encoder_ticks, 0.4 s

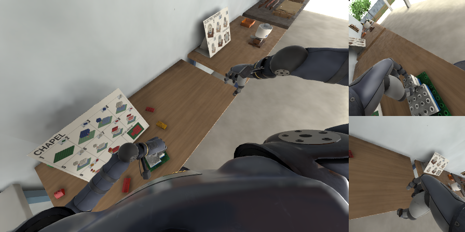R joints 33 107 -42 136 67 -46 50, 397 -373 317, 0 0 -100, 100 0 0, 39, tips 15 10 125, 15 84 126, 6 43 74, -10 41 66, -21 39 60. L joints 1 29 -50 125 30 -66 -17, 273 10 67, 0 0 -100, -29 96 0, 16, tips 16 -25 124, 15 -66 125, 6 -45 62, -10 -42 56, -22 -42 51. Torso joints 812. Base. Head -17 60. Camera 113 -20 706, 48 -15 -87, -29 -96 0
2425,3270,1574,3599,2807,1522,2612,39,15,10,125,15,84,126,6,43,74,-10,41,66,-21,39,60,2058,2377,1480,3470,2387,1295,1856,16,16,-25,124,15,-66,125,6,-45,62,-10,-42,56,-22,-42,51,812,0,0,2048,1853,2732

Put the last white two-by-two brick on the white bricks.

2425,3270,1574,3599,2808,1522,2612,39,15,10,125,15,84,126,6,43,74,-10,41,65,-21,39,60,2059,2380,1482,3474,2389,1293,1857,1,16,-41,120,17,-50,120,6,-45,62,-11,-42,57,-22,-42,51,811,0,0,2048,1855,2731
